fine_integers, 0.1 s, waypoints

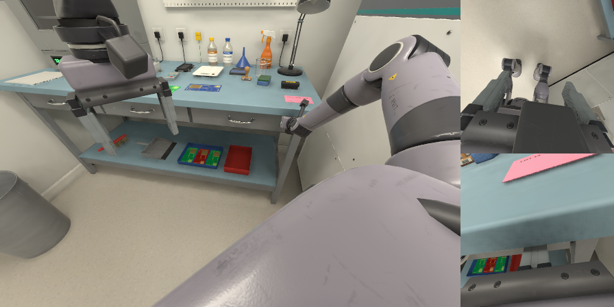R 530 -649 800, 73 -56 -40, -64 -76 -10, 0. L 401 -47 1032, 0 0 -100, 0 -100 0, 94. Camera 127 -47 1194, 61 -42 -67, -56 -83 0
53000,-64886,80003,22310,-9007,15204,0,40087,-4670,103205,31415,21,-3,9400

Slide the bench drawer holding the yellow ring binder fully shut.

53452,-65294,79903,22342,-8934,15206,0,40101,-4604,103255,31416,23,-4,9400
